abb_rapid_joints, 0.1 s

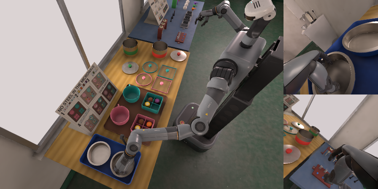R joints -16 52 35 130 75 -72 -8, 468 -419 236, 24 8 -97, 91 34 25, 26, tips 17 17 123, 26 76 125, 6 43 74, -13 41 66. L joints -17 59 24 64 29 -62 64, 254 858 31, 1 0 -100, 5 -100 0, 40, tips 17 -8 124, 27 -85 125, 6 -44 75, -13 -41 67. Torso joints 627. Base. Camera 60 906 1026, 35 -43 -83, -78 -62 -1
T_ROB_R: MoveAbsJ [-16.0,52.2,34.7,129.7,75.2,-71.9,-7.9], vmax, fine, tool0;
T_ROB_R: g_MoveTo 25.9;
T_ROB_R: Set_thumb [16.9,17.3,123.2];
T_ROB_R: Set_index [26.2,76.1,125.0];
T_ROB_R: Set_middle [5.6,43.3,74.4];
T_ROB_R: Set_ring [-13.1,40.6,66.5];
T_ROB_L: MoveAbsJ [-17.4,58.8,24.2,64.5,28.9,-61.6,63.9], vmax, fine, tool0;
T_ROB_L: g_MoveTo 40.0;
T_ROB_L: Set_thumb [16.9,-7.8,123.6];
T_ROB_L: Set_index [27.0,-84.8,125.0];
T_ROB_L: Set_middle [5.6,-43.8,74.7];
T_ROB_L: Set_ring [-13.1,-40.6,66.9];
Set_torso [627.1];
Set_base [0.0,0.0,0.0];

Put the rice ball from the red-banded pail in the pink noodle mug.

T_ROB_R: MoveAbsJ [-16.0,52.2,34.8,129.6,75.4,-71.9,-8.0], vmax, fine, tool0;
T_ROB_R: g_MoveTo 26.1;
T_ROB_R: Set_thumb [17.0,17.1,123.2];
T_ROB_R: Set_index [26.1,76.2,125.0];
T_ROB_R: Set_middle [5.6,43.4,74.2];
T_ROB_R: Set_ring [-13.2,40.6,66.6];
T_ROB_L: MoveAbsJ [-21.0,61.0,27.8,69.5,31.4,-65.9,63.8], vmax, fine, tool0;
T_ROB_L: g_MoveTo 40.2;
T_ROB_L: Set_thumb [17.0,-7.7,123.5];
T_ROB_L: Set_index [26.9,-85.1,125.0];
T_ROB_L: Set_middle [5.6,-43.8,75.5];
T_ROB_L: Set_ring [-13.2,-40.6,67.0];
